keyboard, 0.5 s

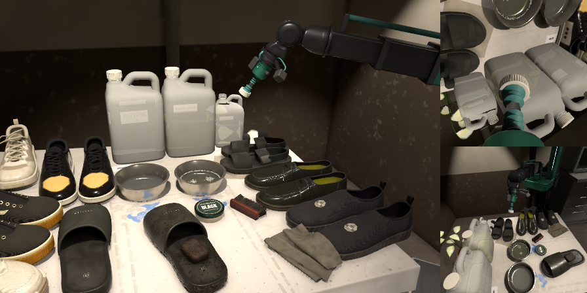R 80 298 1029, -54 84 8, -73 -43 -53, 0. Camera 573, 1 42 91, 100 -2 0

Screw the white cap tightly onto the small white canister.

> a34 f1 w123 i6 q18 l22
